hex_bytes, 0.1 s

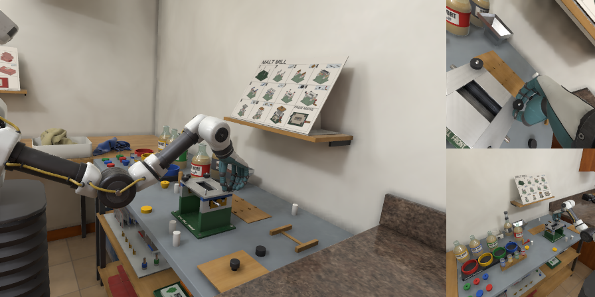R 45 322 880, 0 100 0, 67 0 74, 21, tips 14 27 125, 21 65 125, 4 62 126, -13 61 122, -28 62 109. Base. Camera 471, 2 22 98, 100 -8 0

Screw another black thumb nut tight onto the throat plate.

7F78057F48018068DFF718188C878D7FF7927D97FF7D17E9800800800800800800800800800
